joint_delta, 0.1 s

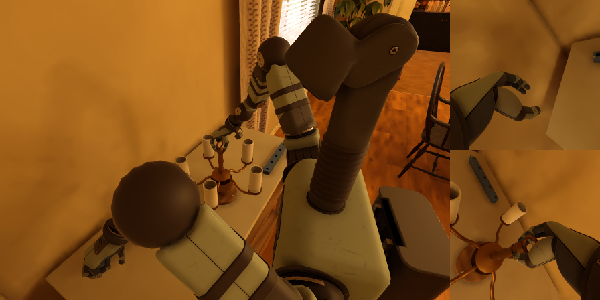R joints 156 17 -51 125 -36 -2 -43, 396 -423 1051, -1 0 -100, 100 3 -1, 19, tips 12 23 104, 20 54 105, 6 56 106, -9 36 47. L joints 143 0 40 107 63 -15 44, 504 140 1090, 0 1 -100, -71 -70 -1, 38, tips 13 -14 104, 20 -64 105, 5 -65 105, -8 -34 55. Torso joints 791. Base. Camera 150 337 1642, 23 -77 -60, -96 -27 -2

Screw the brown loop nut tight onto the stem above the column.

R466379544566616623817485t503519494i499491497m499489496r500499501 L502500501501501499500499t500500500i500500500m500500500r500500500 B500500500
